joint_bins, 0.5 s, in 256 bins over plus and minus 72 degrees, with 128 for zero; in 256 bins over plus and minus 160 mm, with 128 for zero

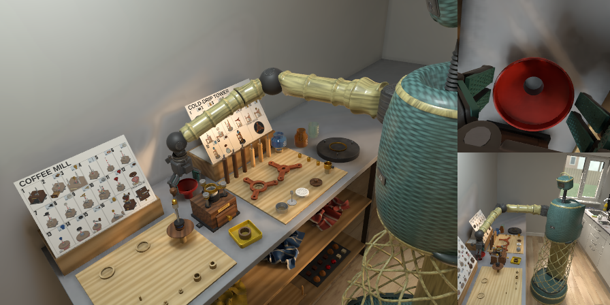R joints 92 47 68 74 -83 -70 74, 876 -409 62, 0 0 -100, -74 -67 0, 111. Torso joints 705. Base. Camera 585 813 968, 6 -85 -52, -99 0 -11

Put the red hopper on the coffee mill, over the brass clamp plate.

128 128 128 128 128 128 128 224 128 128 128 128
